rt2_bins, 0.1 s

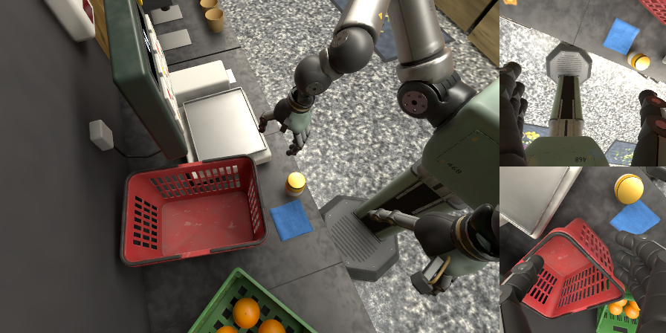R 425 -405 1268, 17 -13 -98, -40 90 -19, 81, tips 0 -55 145, 23 44 146, 0 44 146, -23 44 146. L 443 -29 1375, 0 -8 -100, 1 -100 8, 126, tips 0 76 145, 23 -74 147, 0 -74 147, -23 -74 147. Camera 707 -141 1865, -24 -37 -90, -80 60 -3

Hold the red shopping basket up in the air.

0 137 132 122 121 123 140 122 128 130 128 128 131 128 128 131 128 128 131 128 132 125 126 125 129 128 0 128 128 128 128 128 128 128 128 128 128 128 128
